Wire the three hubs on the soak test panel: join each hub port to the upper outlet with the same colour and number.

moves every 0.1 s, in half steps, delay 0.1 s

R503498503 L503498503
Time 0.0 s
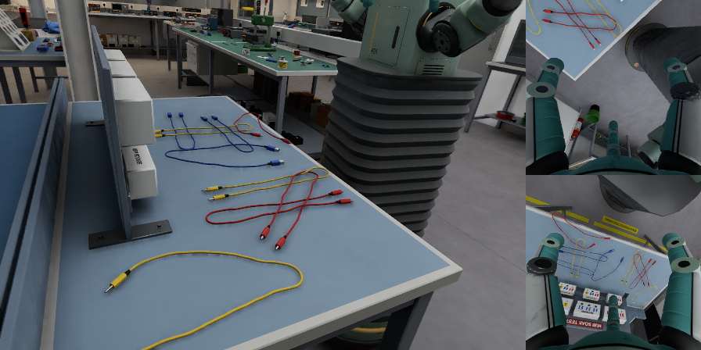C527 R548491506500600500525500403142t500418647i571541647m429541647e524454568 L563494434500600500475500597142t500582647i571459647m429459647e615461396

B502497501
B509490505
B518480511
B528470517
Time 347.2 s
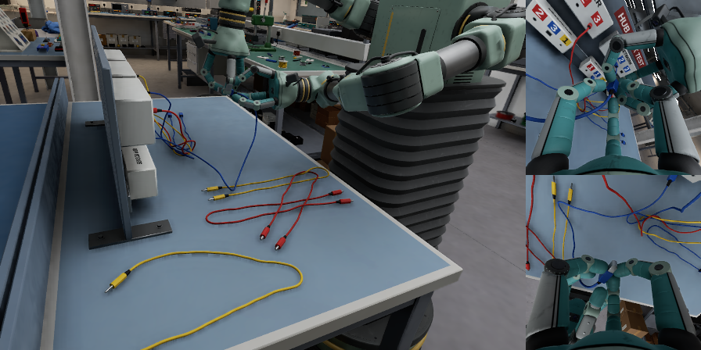C527 R480550453490599497472500596007t500483632i506504631m492506631e507479521 L488548453403504478496400502026t500521647i518489647m482489647e561528401

hold
hold
Lt500495500i496503500m503502500
Lt500494500m504503500
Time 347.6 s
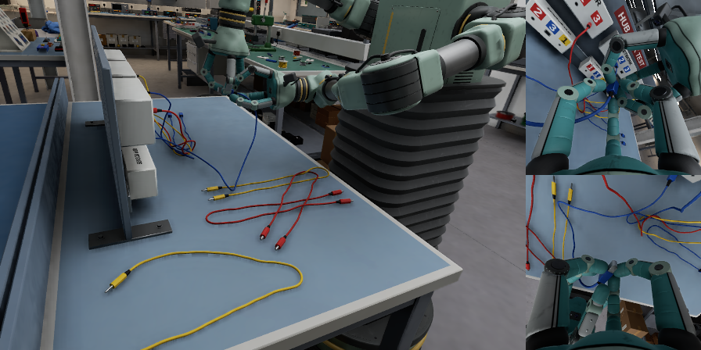C527 R480550453490599497472500596007t500483632i506504631m492506631e507479522 L487549453403504478495400502025t500521647i518489647m482489647e561528401

Lt500494500i495503500m504503500
Lt500494500i495503500m505503500
Lt500494500i495503500m505503500
Lt500494499i499500499m506504499
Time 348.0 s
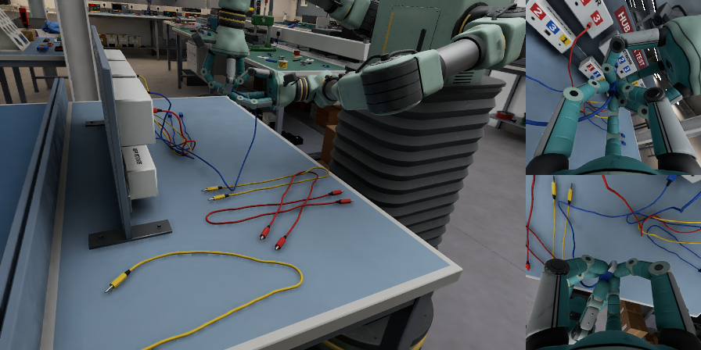C527 R480550453490599497472500596007t500483632i506504631m492506631e507479522 L487549453403504478495400502014t500513647i513492647m486491648e561528401

Lt500499499i500500499m506504499
Lt500500499m506505499
Lt500494497i491505496m507506496
Lt500489495i485508493m511508492
Lt500488495i484509492m512509491
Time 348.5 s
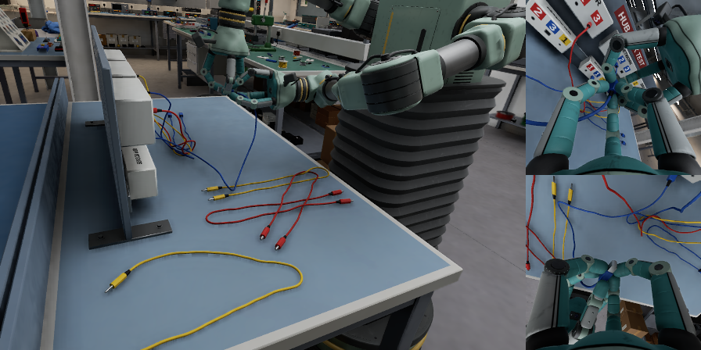C527 R480550453490599497472500596007t500483632i506504631m492506631e507479521 L487549453403504478495400502011t500512647i514493647m489492648e561528401

Lm513509491
Li486508492
Lm513510492
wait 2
Rt500506496i498496497m500497499
Rt500499500i499500500m501500500
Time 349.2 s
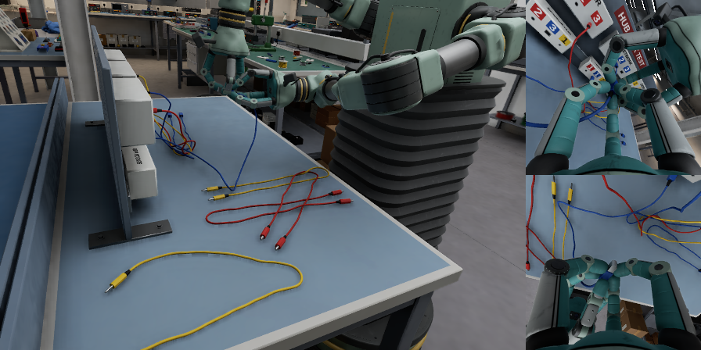C527 R480550453490599497472500596007t500483632i506504631m492506631e507479521 L487549453403504478495400502008t500510647i512493647m490492647e561528401

Rt500498500i501501500m499501500
Rt500497500i503501500m497501500
Rt500496500i504502500m495502501
Rt500495500i510505500m490504501
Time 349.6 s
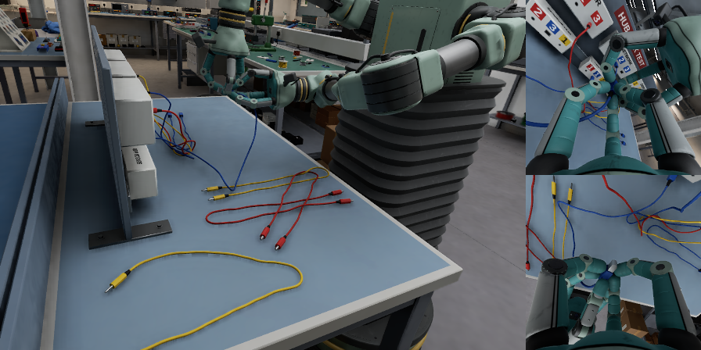C527 R480550453490599497472500596011t500480632i508506632m492507631e507479521 L487549453403504478495400502008t500510647i512493647m490493647e561528401

Rt500498500m489505502
Rt500501500i507503501m488505503 Li485508492m514510491
Rm488505504 Lt500488494i484510491m516510490
Rt500502500m488505504 Lt500487493i482511489m518510489
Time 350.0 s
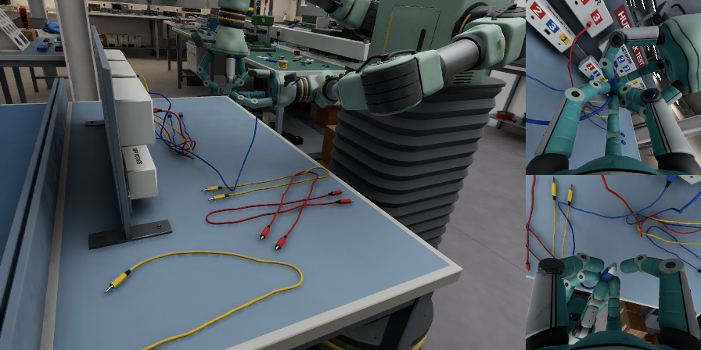C527 R479550453490599496472501596022t500478632i517510632m487509629e507479521 L487549454403504478495400502008t500510647i511493647m489494647e561528401

Rm487505505 Lt500486492i482511488m518510488
hold
R504496502m491502504
R500494500m494499503
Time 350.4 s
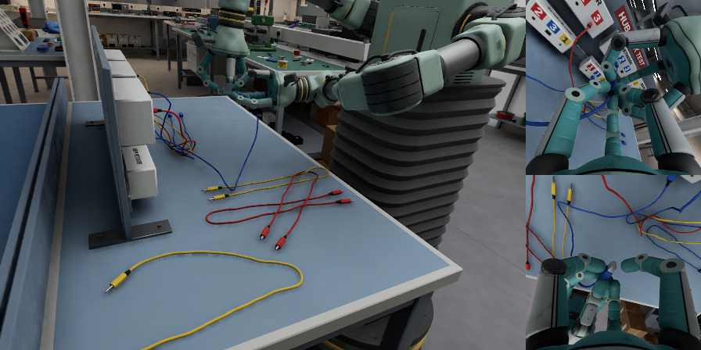C527 R480550453490599497472500596029t500479632i518510633m478514633e507479522 L487549453403504478495400502007t500509646i512494647m491493646e561528401

R495486502m496498502
R488478503m498497501
R483462519m500496501
R484446541m504497499 Lt500491496i486508492m512507493
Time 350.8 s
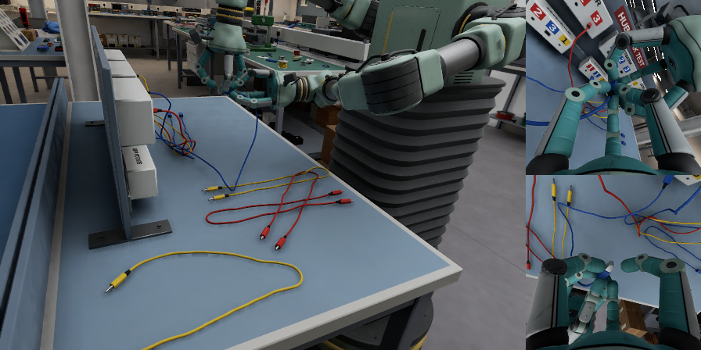C527 R478548453491600497471500596030t500479632i518510633m475513635e508478521 L487548453403504478496400502007t500509646i512494647m490494646e561528401

R491440566500500500500m506498498
R499444582m506499498
R503458580
R504470561
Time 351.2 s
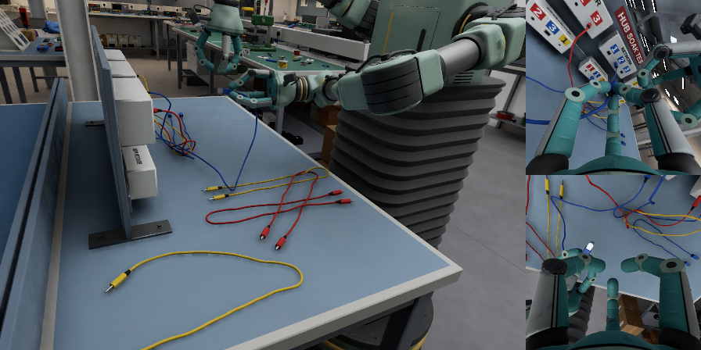C527 R476538464490599497471501596026t500479632i518510633m480511633e508472530 L487548453403504478496400502007t500510647i512494647m490494646e561528401

R504482537
hold
hold
hold
